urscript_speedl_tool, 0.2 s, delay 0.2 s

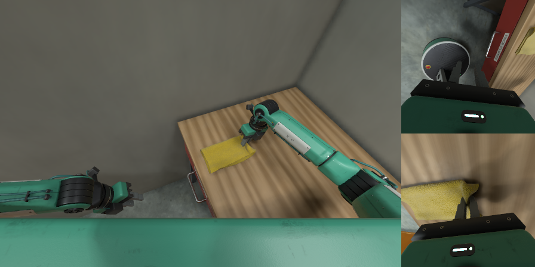R 207 694 440, -19 98 -8, 90 21 38, 9. L -227 635 165, 40 90 16, 83 -43 35, 32. Base. Head 0 54. Camera 1511, 0 81 58, 100 0 0

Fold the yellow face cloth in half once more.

speedl(in_tool([-0.003, -0.016, -0.034, -0.12, 0.01, 0.04]), a=5) # right
rq_move(245) # right
speedl(in_tool([0.000, 0.000, 0.000, 0.00, 0.00, 0.00]), a=5) # left
rq_move(181) # left
set_base([0.000, 0.000, 0.00])
set_head([0.00, 0.00])
